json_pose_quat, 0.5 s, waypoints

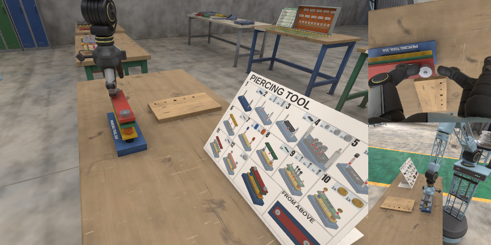R 573 -125 137, 2 1 -100, 93 36 2, 39, tips 0 -34 159, 30 125 157, 0 28 160, -30 124 157. Base. Camera -144 -483 471, 84 9 -54, 12 -99 1
{"arm": {"position": [0.573, -0.125, 0.137], "rotation": [0.005, 0.566, 0.824, 0.009], "gripper": 0.039, "thumb": [0.000, -0.034, 0.159], "index": [0.030, 0.125, 0.157], "middle": [0.000, 0.028, 0.160], "ring": [-0.030, 0.124, 0.157]}, "base": [0.000, 0.000, 0.000]}

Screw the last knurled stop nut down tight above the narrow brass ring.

{"arm": {"position": [0.566, -0.129, 0.136], "rotation": [0.006, 0.566, 0.824, 0.009], "gripper": 0.033, "thumb": [0.000, -0.028, 0.157]}}
